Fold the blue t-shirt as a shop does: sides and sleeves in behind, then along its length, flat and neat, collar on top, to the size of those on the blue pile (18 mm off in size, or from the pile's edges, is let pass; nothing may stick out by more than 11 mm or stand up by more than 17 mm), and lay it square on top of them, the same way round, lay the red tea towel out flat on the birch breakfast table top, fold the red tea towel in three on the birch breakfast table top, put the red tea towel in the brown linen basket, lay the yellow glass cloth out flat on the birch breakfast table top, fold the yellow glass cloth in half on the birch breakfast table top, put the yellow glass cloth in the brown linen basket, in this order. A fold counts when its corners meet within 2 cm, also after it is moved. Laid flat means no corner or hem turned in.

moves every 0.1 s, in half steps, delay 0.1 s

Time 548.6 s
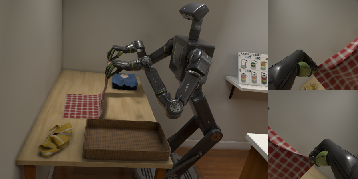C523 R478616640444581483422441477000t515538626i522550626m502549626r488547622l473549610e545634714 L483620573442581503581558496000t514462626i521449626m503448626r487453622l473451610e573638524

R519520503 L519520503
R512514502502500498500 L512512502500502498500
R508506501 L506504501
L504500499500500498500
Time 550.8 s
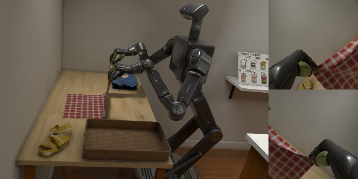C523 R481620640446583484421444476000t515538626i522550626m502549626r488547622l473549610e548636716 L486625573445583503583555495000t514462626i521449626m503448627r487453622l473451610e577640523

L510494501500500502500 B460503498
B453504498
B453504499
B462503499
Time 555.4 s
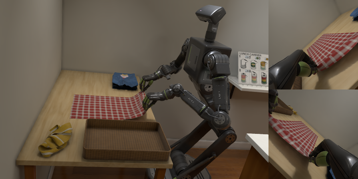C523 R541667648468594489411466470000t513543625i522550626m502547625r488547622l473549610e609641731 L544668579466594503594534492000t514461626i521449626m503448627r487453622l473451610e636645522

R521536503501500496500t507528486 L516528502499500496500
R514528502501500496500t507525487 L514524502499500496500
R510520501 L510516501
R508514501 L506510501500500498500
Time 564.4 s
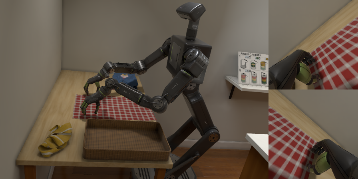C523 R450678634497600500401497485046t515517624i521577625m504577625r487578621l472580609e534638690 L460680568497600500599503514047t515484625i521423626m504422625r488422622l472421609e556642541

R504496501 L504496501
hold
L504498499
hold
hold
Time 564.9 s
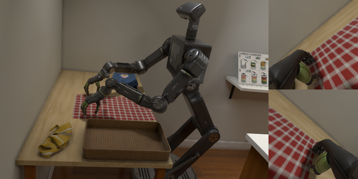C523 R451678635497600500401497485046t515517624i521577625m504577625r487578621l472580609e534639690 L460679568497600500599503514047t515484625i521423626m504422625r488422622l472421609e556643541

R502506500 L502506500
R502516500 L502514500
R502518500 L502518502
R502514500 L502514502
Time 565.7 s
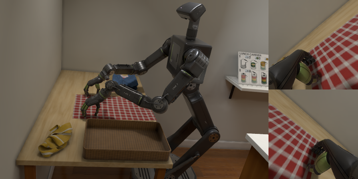C523 R451682635497600499401497485046t515517624i521577625m504577625r487578621l472580609e535639689 L460683568497600500599503514047t515484625i521423626m504422625r488422622l472421609e556643542

R500500500 L498502498
R496500501 L494502499
R490500499 L488502498t501498499
R486502498 L483502496
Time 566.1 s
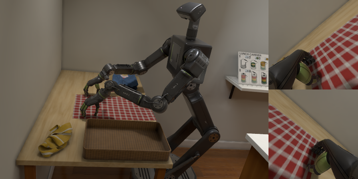C523 R450682635498600500401497485047t515516624i521577625m504577625r487578621l472580609e534639689 L459683568497600500599503514049t514486625i521423626m504422625r488422622l472421609e556643542

R486502498 L481502497
R488502498 L484500498t501497500
R492502499 L488500498
R496502501 L492500497i500500499
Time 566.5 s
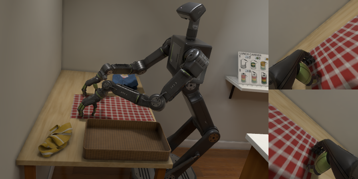C523 R447682634498600500401498485047t515515624i521577625m504577625r487578621l472580609e532638687 L456683568498600500599502514047t515484624i521423626m504422625r488422622l472421609e553641543

R498502500t500503501
hold
Lt500498500
Rt500504500
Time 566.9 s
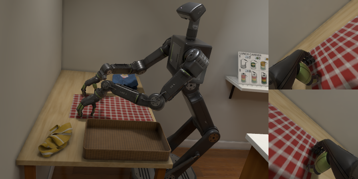C523 R446682634498600500401498485048t515515625i521577625m504577625r487578621l472580609e532638686 L455683567497600500599503514046t515483624i521423625m504422625r488422622l472421609e552641544

R502502500 L500500500
R502494502t501504499 L500490500
R502482502t501504499 L502478502
R504462501e492490511 L506460501t499500500
R512446502t500499500e490488516 L514448502t500501500
R529444506500500502500t500498500e502496524 L531444504500500502500
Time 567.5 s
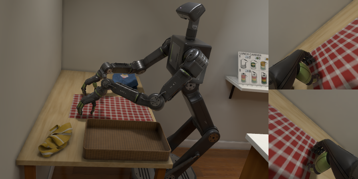C523 R446678634498600500401498485043t515519624i521577625m504577625r487578621l472580609e531637687 L455679568497600499599503514045t515482624i521423625m504422625r488422622l472421609e552640543

R546450509500500502500t500497500 L549446505e520506473
R559458516499502504500 L564456507499500504500t500501500e532510469
R565466517499502504500t500499500 L570462508e539514474
R569476516 L574472509500502502500
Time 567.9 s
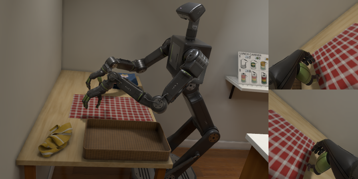C523 R455668636495600499401495486046t515517624i521577625m504577625r487578621l472580609e534638695 L464668568495600499599505514046t515483624i521423625m504422625r488422622l472421609e556642537

R571482514500500502500 L574480507500502502500
R573488514 L574488509
R573494514 L576494509
R575498513 L576500511
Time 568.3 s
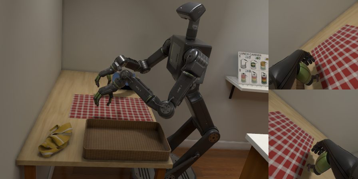C523 R470664639493600499401493486046t515516624i521577625m504577625r487578621l472580609e542641703 L479664570493600499599507514046t515483624i521423625m504422625r488422622l472421609e566646533

R575502513 L576504511
R575504513502500498500 L574508511500500498500
R574508511501500496500 L574512511499500496500
R572512510e534504527 L572516512e545508487
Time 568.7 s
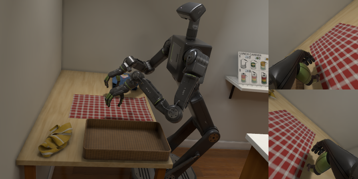C523 R486664642493600499401493486046t515516624i521577625m504577625r487578621l472580609e551643709 L496665572493600499599507514046t515483624i521423625m504422625r488422622l472421609e577649530

R568514508499500496500 L566518510501500496500
R558514508499500496500 L556518510
R545514505501500496500 L546518507499500496500
R533512503 L533514505
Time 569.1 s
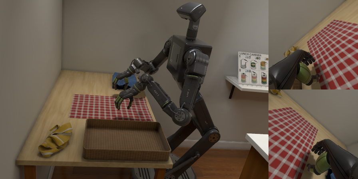C523 R500668644496600499401495487046t515516624i521577625m504577625r487578621l472580609e559644714 L510669575496600500599504514046t515483624i521423625m504422625r488422622l472421609e587651528

R523508503 L523510503
R512504500500500498500 L510504503
hold
L500498500
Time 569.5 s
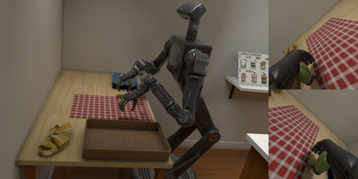C523 R505670645497600500401497487046t515516624i521577625m504577625r487578621l472580609e562645715 L515671575497600499599503514046t515483624i521423625m504422625r488422622l472421609e591651528

hold
hold
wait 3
R500500500
hold
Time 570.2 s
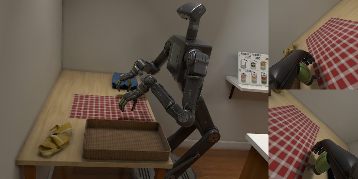C523 R505670645497600500401497487046t515516624i521577625m504577625r487578621l472580609e562645715 L515671575497600499599503514046t515483624i521423625m504422625r488422622l472421609e591651528

hold
hold
R503516495 L502516498
R503534490 L503534493
R500538488 L503540492
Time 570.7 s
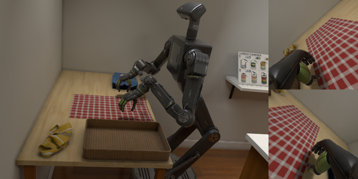C523 R505670644497600500401497487046t515516624i521577625m504577625r487578621l472580609e562645715 L515671575497600499599503514046t515483624i521423625m504422625r488422622l472421609e592651527

R500532488 L501534494500502500500
R501520494 L501520496
hold
hold
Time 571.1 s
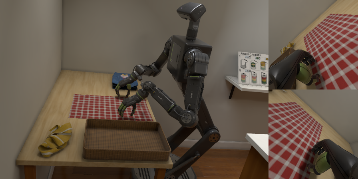C523 R505678642498600500401498487046t515516624i521577625m504577625r487578621l472580609e564647713 L515680574497600499599503513046t515483624i521423625m504422625r488422622l472421609e595651526

hold
hold
R502508500 L500506500
R502516500 L500516500
R502520500 L502520502
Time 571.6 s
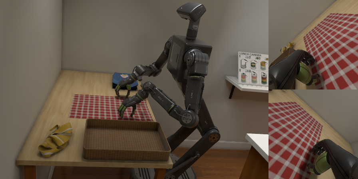C523 R505680642498600500401497487046t515516624i521577625m504577625r487578621l472580609e565647713 L515681574497600499599503513046t515483624i521423625m504422625r488422622l472421609e596651526

R502516500 L502516502
R502510500 L502508500
hold
hold
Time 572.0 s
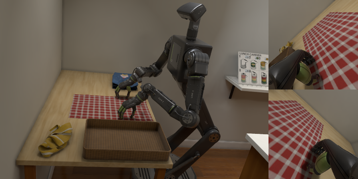C523 R505682642497600499401497487046t515517624i521577625m504577625r487578621l472580609e566647713 L515683574497600499599503513046t515483624i521423625m504422625r488422622l472421609e597651527

Rt500504500i500495500m500495500r500495500l500495500 Lt500496501i500504501m500505500r500505500l500505500
L500506498
R500504500i500495500m500495500l500495500 L500506498500500500500i500504500m500505500r500505500l500505500
Rt500504500i500495500m500495500r500495500l500495500 Lt500495500i500506500m500505500r500505500l500505500
Rt500504500i500495500m500495500r500495500l500495500 Lt500494500i500506500m500505500r500505500l500505500
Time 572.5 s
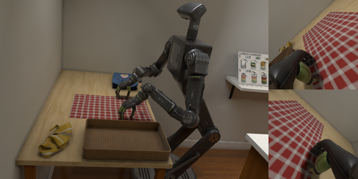C523 R505682642498600499401497487040t515518624i521572625m504573625r487573621l472575609e566647713 L515683574497600500599503513041t515482625i521427626m504427625r488427622l472425609e596651527

Ri500495500m500495500l500495500 Lm500505500r500505500l500505500
Rt500499500i500495500m500495500r500495500l500495500 Lt501493500i500506500m500505500r500505500l500505500
Ri500495500m500495500r500495500l500495500 Lt501493500i500506500m500505500r500505500l500505500
Ri500495500m500495500l500495500 Lt501492500i500506500m500505500r500505500l500505500
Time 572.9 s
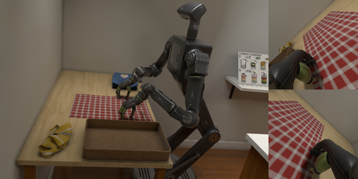C523 R505682642498600499401498487033t515519624i521567625m504567625r487568621l472569609e566647713 L515683574498600500599502513032t514480625i521433626m504433625r488432622l472431609e596651527

Ri500495500m500495500r500495500l500495500 Lt501492499i500506500m500505500r500505500l500505500
Ri500495500m500495500r500495500l500495500 Lt501491499i500506500m500505500r500505500l500505500
Ri500495500m500495500l500495500 Lt501491499i500506500m500505500r500505500l500505500
Ri500495500m500495500r500495500l501495500 Li500507500m500505500r500506500l500505500
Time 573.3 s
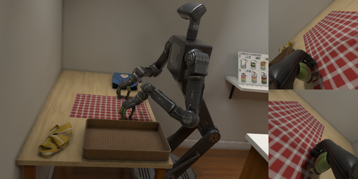C523 R505682642497600499401497487028t515518624i521561625m504562625r487562621l472563609e566647713 L515683574498600500599502513020t514475625i521440626m504439625r488439622l472438609e596651527

Ri500494500m500495500r500495500l501495500 Lt501494500i500507500m500505500r500506500l500506500
Ri500494500m500495500r500495500l500495500 Lt501494500i500507499m500505500r500506500l500506500
Ri500494500m500495500r500495500l500495500 Lt500494500i500508498m500505500r500506500l501506500
Ri500494499m500495500r500495500l500495500 Lt500493500m500505500r500506500l501506500
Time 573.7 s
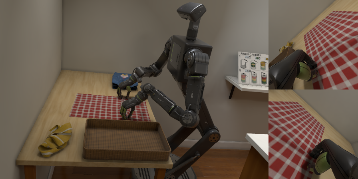C523 R505682642497600499401497487023t514518624i521555626m504557625r487557622l473558609e566647713 L515683574497600500599503513009t515469625i521446626m504444626r488445622l472443609e596651527

Ri500494498m500495500r500495500l500495500 Lt500493500m500505500r500506500l500505500
Rm500495500r500495500l500495500 Lt500498500m500505500
Rt500505500i500501500m500499500r500495500 Lt501492498i499505498m500502499
Rt501510499i500499500m500500499 Lt501487496i499508497m500503498
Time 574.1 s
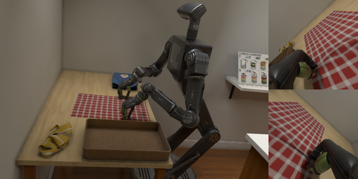C523 R505682642497600499401497487016t515518624i521548624m504550625r487551622l472552609e566647713 L515683574497600500599503513001t514466626i521449626m504450626r488452622l472450610e596651527

Rt501515498i500497499m500499499 Lt502484495i499509496
Rt501515498i500494498m500498499
R498502500t501511498i500495498m500497499
Rm500497499 L498506500
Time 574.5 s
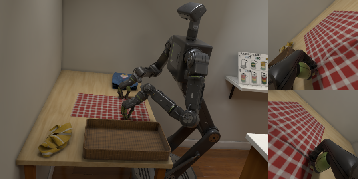C523 R505682642498600499401497487006t515527623i521546624m504549624r487547622l472549609e566647713 L515683574497600500599503513000t514464625i522450626m504451625r488453622l472451609e596651527

R496502501t500507499i499495498m500497500 L496506499
R496502499
R496502499 L496506499
R494502501t501509498m500497499
